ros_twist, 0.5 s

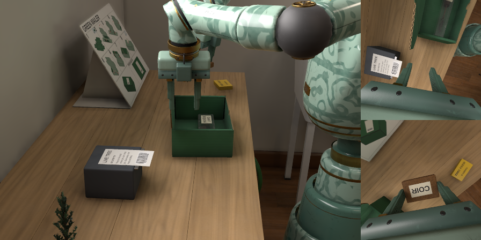R 426 -309 927, 17 -13 -98, -58 -82 1, 80. L 481 218 986, -1 -14 -99, -100 0 1, 45. Base. Camera 483 1293 1391, 1 -92 -38, -100 -1 0

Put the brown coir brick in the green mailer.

right_twist: {linear: {x: 0.009, y: 0.222, z: 0.001}, angular: {x: 0.00, y: 0.00, z: 0.44}}
right_gripper: {position: 0.077}
left_twist: {linear: {x: 0.000, y: 0.000, z: 0.000}, angular: {x: 0.00, y: 0.00, z: 0.00}}
left_gripper: {position: 0.045}
cmd_vel: {linear: {x: 0.000, y: 0.000}, angular: {z: 0.000}}
